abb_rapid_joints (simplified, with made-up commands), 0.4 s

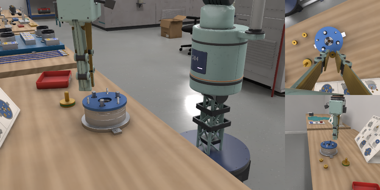R joints -27 51 74 0 54 -122, 875 424 984, 1 0 -100, 52 85 0, 24. Torso joints 163. Camera 1084 1135 1231, -44 -82 -37, -88 48 -1
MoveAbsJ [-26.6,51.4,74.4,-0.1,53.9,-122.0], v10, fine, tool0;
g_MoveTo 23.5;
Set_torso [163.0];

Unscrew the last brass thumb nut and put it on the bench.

MoveAbsJ [-24.7,48.2,81.7,0.1,50.0,-89.6], v150, fine, tool0;
g_MoveTo 15.9;
